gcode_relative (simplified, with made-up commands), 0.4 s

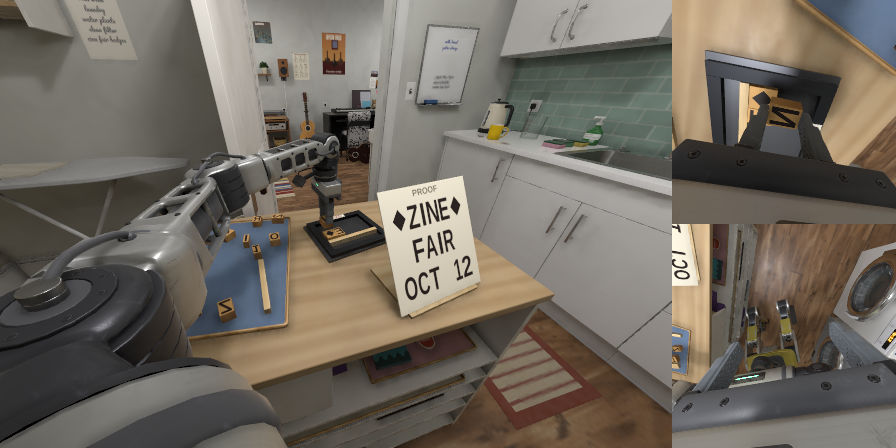R 300 -163 430, 0 0 -100, 0 -100 0, 110. L 502 504 75, -1 0 -100, 34 94 0, 39. Base. Head 45 32. Camera 103 63 414, 60 60 -52, 71 -71 0

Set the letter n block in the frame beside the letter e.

T2 G91 G1 X39.1 Y-41.0 Z-6.1 A0.3 B0.0 C2.2 S32.7
